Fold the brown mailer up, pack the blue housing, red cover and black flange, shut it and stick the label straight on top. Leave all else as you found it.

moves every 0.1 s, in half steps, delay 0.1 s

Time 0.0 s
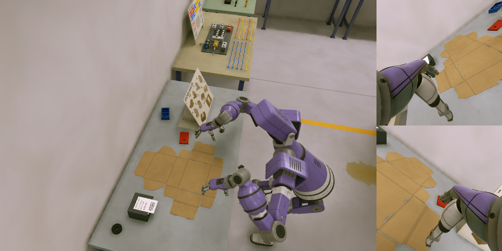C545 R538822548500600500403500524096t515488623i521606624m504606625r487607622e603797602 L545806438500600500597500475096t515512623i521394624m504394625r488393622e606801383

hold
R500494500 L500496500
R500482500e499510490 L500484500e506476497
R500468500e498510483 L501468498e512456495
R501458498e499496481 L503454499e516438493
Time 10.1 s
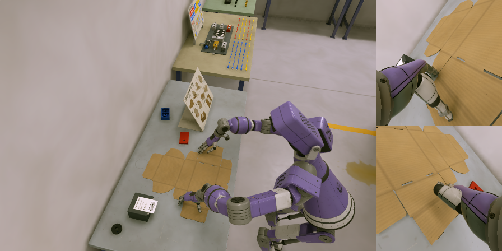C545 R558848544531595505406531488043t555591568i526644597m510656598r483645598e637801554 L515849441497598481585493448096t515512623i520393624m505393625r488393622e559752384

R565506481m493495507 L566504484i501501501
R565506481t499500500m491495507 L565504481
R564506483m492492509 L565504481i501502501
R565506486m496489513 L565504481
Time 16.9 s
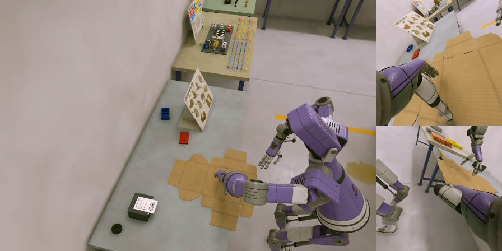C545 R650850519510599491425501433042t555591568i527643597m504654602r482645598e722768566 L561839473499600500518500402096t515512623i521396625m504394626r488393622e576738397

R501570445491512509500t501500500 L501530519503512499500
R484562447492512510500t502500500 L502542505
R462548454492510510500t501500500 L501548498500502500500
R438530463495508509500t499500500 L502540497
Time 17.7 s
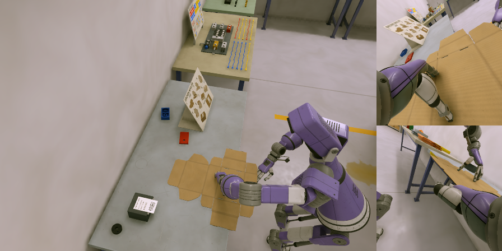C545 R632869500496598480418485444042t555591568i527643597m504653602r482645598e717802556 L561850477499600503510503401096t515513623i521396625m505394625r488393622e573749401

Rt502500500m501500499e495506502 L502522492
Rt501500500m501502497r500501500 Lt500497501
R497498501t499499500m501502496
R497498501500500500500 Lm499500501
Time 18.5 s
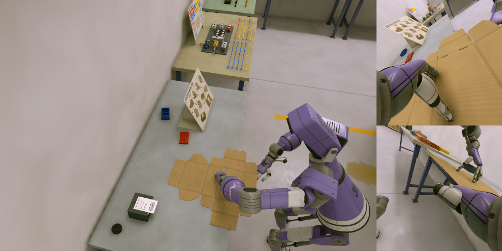C545 R630869500495598480418484445043t555591568i527643597m505654601r482646597e714805555 L561850477499600503510503401096t515513623i521396625m504393625r488393622e573754396

R509470480500502500500t501501500m499495506 Lt500497501m498500502
R517458470t499500499m500499502 Lt500496501
R517458470499496502500m502503497r500501498
R510460474500492504500m502505495r499504494
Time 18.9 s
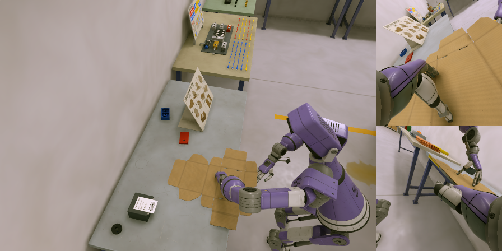C545 R633863495495598479418484445040t556591568i527643597m503650607r482646597e716804555 L562849477499600503510503401096t514514622i521396625m504394626r488393622e573754396

R502466480500490504500m501505494r499504494
R498480492t501500501 Lt501494502m499499500
Rt502500501r500505494
Rt501500501 Lm500499500
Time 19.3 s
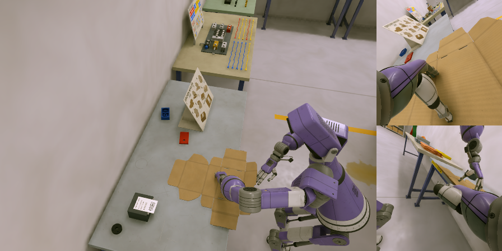C545 R634858492494598479421482441043t556591568i527643597m505655601r482646597e717803556 L562849477499600502510502401096t514514622i521396625m503394626r488393622e573753397

R497500501500500500500t499500500r501504494 L497502501500500500500
Rr501504494 Lt502494502m500499500
Rr500501497 Lt502494502
R500500500r500498502
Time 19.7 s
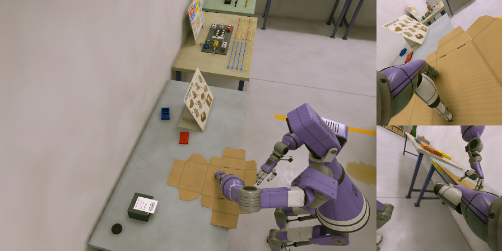C545 R634858492494598479421483441043t555591568i527643597m505655600r483650591e717803556 L561849477499600501510501401096t515513623i521396625m504393626r488393622e573753397

Rt501500500r500493508
R496494500501498503500t502500500r500491510 L500510496
R480476498501490507500t501500500r499493508 L502522492504500497500m500501500e500526484
R463460496501486510500t499500499r499495506 L502534488e500540479
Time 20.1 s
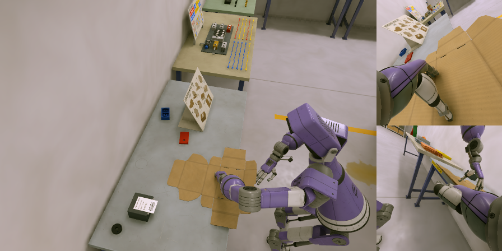C545 R633857492494598479422482440043t557591568i527643597m505655600r482640602e716803556 L561849477499600501510501400096t515512623i521396625m503393626r488393622e573753397

R453460494503492511500r500499502 L502534485m501501500e501532482
R451470493505500507500t499500500r501507494 Lt503494502
R452480492507506504500r501512487 Lm500503501
R450484488509512500500m500501499r499511488 Lm500504501
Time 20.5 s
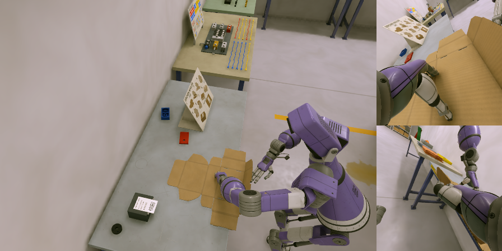C545 R624850491489598482426479436043t555591568i527643597m505655600r485637606e710806556 L561850477499600503510503401096t515512623i521396625m504391624r488393622e573756394

R450486483514516496500t502500501r496505494
R453488481517520491500t501500500r490504495 Lm500505501
R454490484518522485500t499500500r487504494 Lm500505502
R456494489518522480500m500499500r487504494 Lm500506502
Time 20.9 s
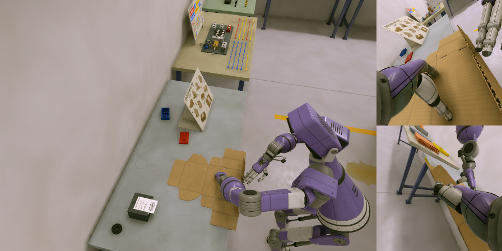C545 R615847487492599492418489444043t556591568i527643597m505656599r484640603e698816550 L561850477499600503510503401096t515512623i521396625m504391624r488393622e573756394

R463500497517520477500r488504494 Lt503496501
R469508506514514476500m500498502r493504494
R471518516512510479500t501500500r499505494 Lm499507502
R472526521509508480500t502500500r502505494 Lm501507502
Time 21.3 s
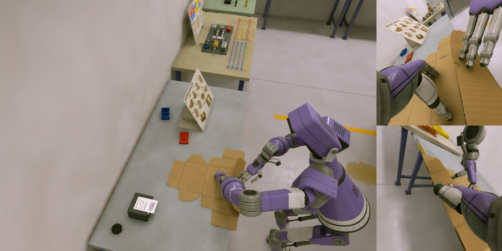C545 R609846487505600503412506453042t555591568i527643597m505654601r480644598e682822543 L561850476499600503510503401096t514512623i521396625m502392624r488393622e573756394

R480526516r502505494 Lm503507502
R487522511t499500499m496497503r499504494 Lt507495501m503507502
Rt498499500m490495506r494504494 Lt508495502m504507503
R494518503505502487500m487492509r491503494 Lt508494502
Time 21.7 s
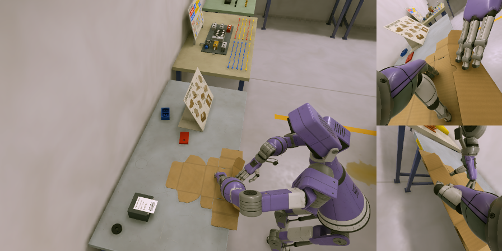C545 R607847489506600504412507454043t556591568i527643597m510656599r486648594e680821543 L561850476498600503510503401096t512513622i521396625m501393625r487393622e573756394

R507516499500500496500m487490510r488503494 Lt509493502m505508502
R523514497494496503500t501500500m487489511r491503494
R533508498490492510500t502501500m489488511r497503494
R542504498485488515500m495491509r506498504 Lt507494501
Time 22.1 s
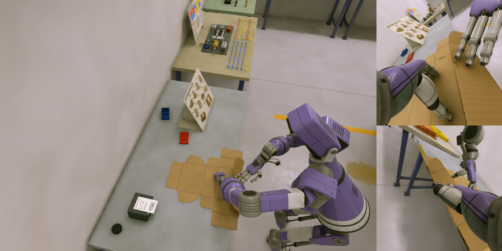C545 R610848488499600500414499450041t555591568i527643597m498650606r473652587e685821544 L560850476498600503510504401096t514513622i521396625m504393625r487393622e573756394

R552504506483484514500t499500500m504499501r508497506 Lt507496501m503509502
R558506514482480508500m509507493r510497506 Lt508496501
R557508520483478506500m508509492r509498503
R547506522485482503500m504506494r504498503
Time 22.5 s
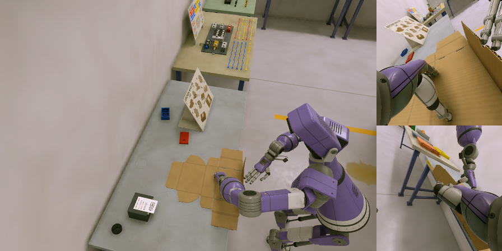C545 R621848489489598486422483439040t555591568i527643597m502649607r484648594e703813552 L560850476498600503510504401096t514513622i521396625m504393625r487393622e573756394

R526504515491490500500t501500500m501502497r498498502 Lm504510502
Rt502500500m500502497r496499501
Rm500505493r497499501
R500502500t499500500r498499501 Lt508496501
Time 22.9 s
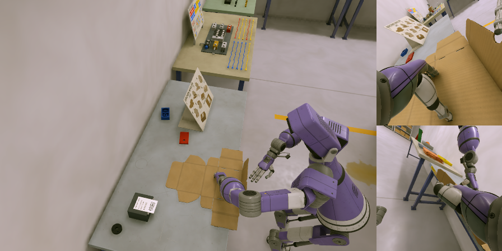C545 R626849491489597480427478435041t556591568i527643597m504651605r484646596e710804557 L560850476498600503510504401096t514513622i521396625m504393625r487393622e573756394

Rm500505494
Lt509496501
Rm500502497
R502500505t501500500m500499500 L511522492m502510502
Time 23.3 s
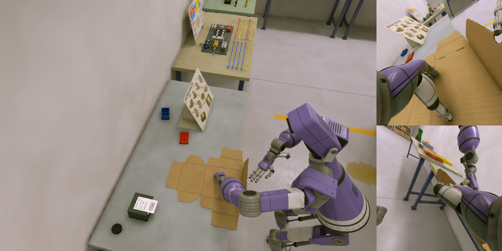C545 R626849491489597480427479436044t555591568i527643597m504656599r482645597e710804557 L560850476498600503510504401096t515513622i521396625m505393625r487393622e573756394

R513496526503500499500t502500500m500498502 L512498491
R527494547506500501500m500498502 L512470486497502496500t508496500m502510501
R538492560509500500500t499500500 L498456483501500498500t502499500
R543490567510500499500 L483458472503498499500t495503500m498495499
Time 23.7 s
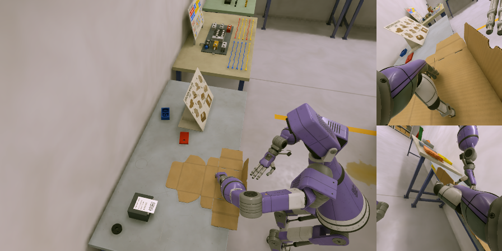C545 R630848498489598483427480435043t556591568i527643597m504654601r482645597e714798560 L562846475500600503509503400095t523509623i521396625m507403627r487393622e573754392

R540490568511500497500 L464476455503494499500m498492499
R536488571513502493500 L449488440503492499500m498492499
R534488571513506489500t501500500 L442496431503490499500t497501500
R527488570513510484500t502500500 L440500430503488502500
